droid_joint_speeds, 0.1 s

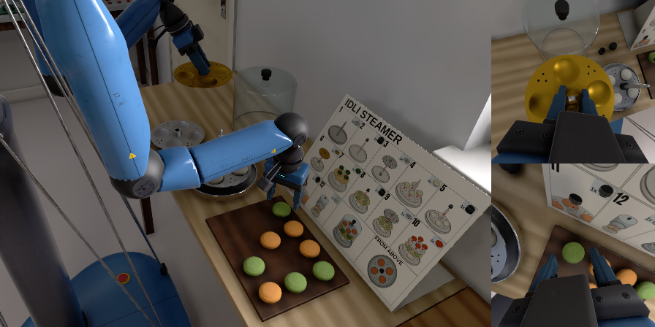R joints 2 1 98 5 -92 -36, 466 -209 62, 11 8 -99, 57 -82 0, 60. L joints 9 -9 135 17 -101 -29, 433 207 233, 44 -22 -87, -45 -89 0, 27. Torso joints 731. Base. Camera 16 -785 744, 39 68 -63, 88 -47 5

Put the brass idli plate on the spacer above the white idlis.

[0.00, 0.02, -0.03, 0.00, 0.00, 0.00, 0.36, -0.98, -0.04, 0.05, -0.57, 0.15, 0.90, 0.81, 0.000, 0.000, 0.000, 0.00]
